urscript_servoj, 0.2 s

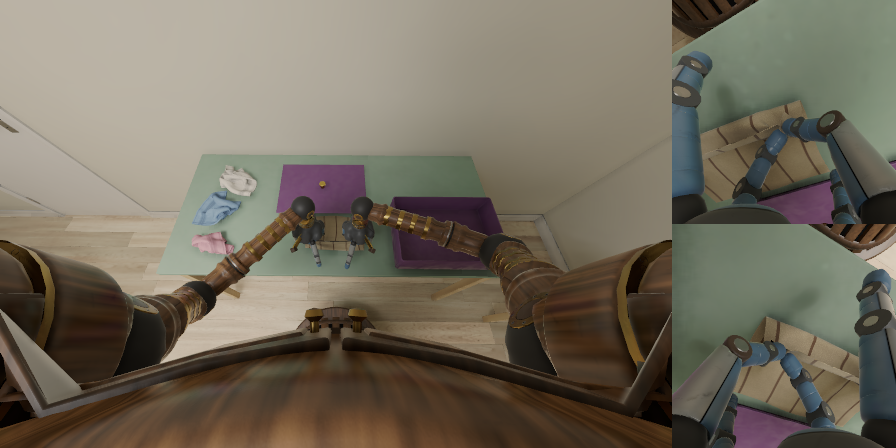R joints 50 45 -113 103 41 -84 -4, 502 -90 852, 0 0 -100, 34 94 0, 0, tips 0 -10 175, 123 0 175, 0 7 173, -116 0 177. L joints 64 27 -105 104 26 -96 -25, 505 112 852, 0 0 -100, -34 94 0, 0, tips 0 11 175, 115 0 177, 0 -8 173, -116 0 177. Torso joints 561. Base. Head 0 62. Camera 100 0 1786, 47 0 -89, 0 -100 0
servoj([0.8673, 0.7938, -1.9726, 1.8016, 0.7210, -1.4577, -0.0684]) # right
rq_move(255) # right
set_thumb([0.000, -0.010, 0.175]) # right
set_index([0.123, 0.000, 0.175]) # right
set_middle([0.000, 0.007, 0.173]) # right
set_ring([-0.116, 0.000, 0.177]) # right
servoj([1.1238, 0.4631, -1.8409, 1.8113, 0.4463, -1.6671, -0.4343]) # left
rq_move(255) # left
set_thumb([0.000, 0.011, 0.175]) # left
set_index([0.115, 0.000, 0.177]) # left
set_middle([0.000, -0.008, 0.173]) # left
set_ring([-0.116, 0.000, 0.177]) # left
set_torso([0.561])
set_base([0.000, 0.000, 0.0000])
set_head([-0.0004, 1.0833])

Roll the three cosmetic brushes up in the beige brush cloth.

servoj([0.8508, 0.7914, -1.9558, 1.7666, 0.7247, -1.4414, -0.0859]) # right
set_thumb([0.000, -0.006, 0.173]) # right
set_index([0.128, 0.000, 0.171]) # right
set_middle([0.000, 0.001, 0.169]) # right
servoj([1.0903, 0.4620, -1.8052, 1.7778, 0.4460, -1.6481, -0.4471]) # left
set_thumb([0.000, 0.004, 0.171]) # left
set_index([0.116, 0.000, 0.177]) # left
set_middle([0.000, 0.001, 0.168]) # left
set_head([0.0016, 1.0833])
